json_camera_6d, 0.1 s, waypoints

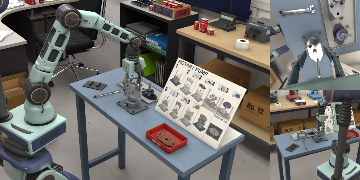R -12 2 1797, -2 87 50, 78 -30 55, 73. Base. Camera 981, 2 -87 -49
{"arm": {"position": [-0.012, 0.002, 1.797], "rotation": [-0.622, -0.398, 0.674, 0.783, -0.296, 0.547], "gripper": 0.073}, "base": [0.000, 0.000, 0.000]}

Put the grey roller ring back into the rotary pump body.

{"arm": {"position": [-0.012, -0.045, 1.770], "rotation": [-0.633, -0.396, 0.665, 0.773, -0.301, 0.558], "gripper": 0.073}, "base": [0.000, 0.001, 0.000]}
